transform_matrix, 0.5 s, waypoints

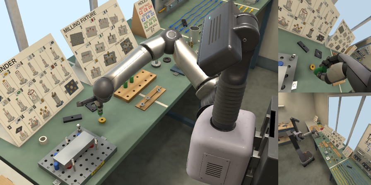R 507 -144 979, 1 0 -100, 55 -84 0, 12, tips 13 27 104, 20 52 105, 4 52 104, -8 36 47. Base. Camera 54 645 1819, 26 -72 -65, -94 -34 -1
matrix: 0.836 0.548 0.005 0.507 0.548 -0.836 -0.001 -0.144 0.004 0.004 -1.000 0.979; gripper: 0.012; thumb: 0.013 0.027 0.104; index: 0.020 0.052 0.105; middle: 0.004 0.052 0.104; ring: -0.008 0.036 0.047
base: 0.000 0.000 0.000

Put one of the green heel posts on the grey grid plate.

matrix: 0.857 0.516 0.002 0.490 0.516 -0.857 0.004 0.013 0.004 -0.002 -1.000 0.970; gripper: 0.000; thumb: 0.015 0.045 0.098; index: 0.018 0.041 0.102; middle: 0.004 0.045 0.101
